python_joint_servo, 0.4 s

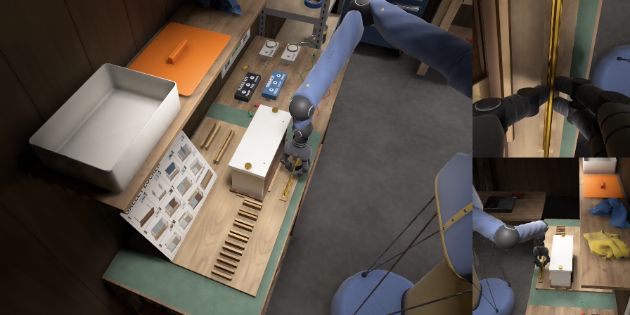R joints 92 49 -122 115 -62 -12 -18, 619 -302 69, 0 0 -100, -99 16 0, 2, tips 0 -13 176, 15 12 178, -15 11 178. Torso joints 898. Base. Camera 660 635 1332, 14 -59 -79, -98 -21 -1
arm.servo_j([1.597, 0.858, -2.121, 2.011, -1.080, -0.212, -0.311])
arm.gripper.move(0.002)
arm.move_thumb(0.000, -0.013, 0.176)
arm.move_index(0.015, 0.012, 0.178)
arm.move_middle(-0.015, 0.011, 0.178)
torso.move(0.898)
base.move(0.000, 0.000, 0.000)

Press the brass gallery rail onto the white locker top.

arm.servo_j([1.607, 0.862, -2.116, 2.021, -1.091, -0.207, -0.303])
arm.gripper.move(0.000)
arm.move_thumb(0.000, 0.013, 0.162)
arm.move_index(0.015, -0.008, 0.168)
arm.move_middle(-0.015, -0.010, 0.168)
